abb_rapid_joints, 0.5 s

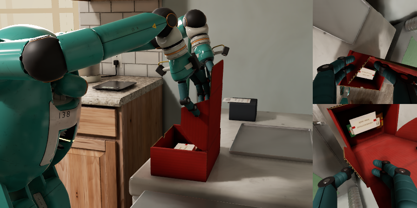R joints 96 55 -59 91 84 -79 -16, 591 -102 208, 35 25 -90, 21 92 34, 38, tips 0 -30 146, 12 27 146, -12 23 146. L joints 97 53 -60 88 -94 78 -10, 596 96 206, 33 -26 -91, 33 -87 37, 44, tips 0 30 145, 12 -31 146, -12 -32 147. Torso joints 462. Base. Camera 774 -1059 435, -29 93 -23, 95 30 -1
T_ROB_R: MoveAbsJ [96.0,54.6,-59.0,91.4,84.2,-79.0,-15.7], vmax, fine, tool0;
T_ROB_R: g_MoveTo 37.9;
T_ROB_R: Set_thumb [0.0,-29.9,146.1];
T_ROB_R: Set_index [11.5,26.8,146.2];
T_ROB_R: Set_middle [-11.5,23.3,145.8];
T_ROB_L: MoveAbsJ [97.0,53.5,-60.3,88.4,-93.9,78.3,-10.2], vmax, fine, tool0;
T_ROB_L: g_MoveTo 44.3;
T_ROB_L: Set_thumb [0.0,29.9,145.0];
T_ROB_L: Set_index [11.5,-31.0,146.4];
T_ROB_L: Set_middle [-11.5,-31.8,147.0];
Set_torso [461.8];
Set_base [0.0,0.0,0.0];

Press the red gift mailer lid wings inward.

T_ROB_R: MoveAbsJ [96.8,52.6,-58.9,91.6,83.4,-79.7,-8.9], vmax, fine, tool0;
T_ROB_R: g_MoveTo 36.0;
T_ROB_R: Set_thumb [0.0,-24.9,145.0];
T_ROB_R: Set_index [11.5,26.9,146.1];
T_ROB_R: Set_middle [-11.5,28.5,147.0];
T_ROB_L: MoveAbsJ [98.6,50.5,-60.7,88.0,-94.7,79.2,-1.4], vmax, fine, tool0;
T_ROB_L: g_MoveTo 46.7;
T_ROB_L: Set_thumb [0.0,34.2,146.0];
T_ROB_L: Set_index [11.5,-31.6,146.4];
T_ROB_L: Set_middle [-11.5,-28.5,146.0];
Set_base [0.1,0.2,0.0];
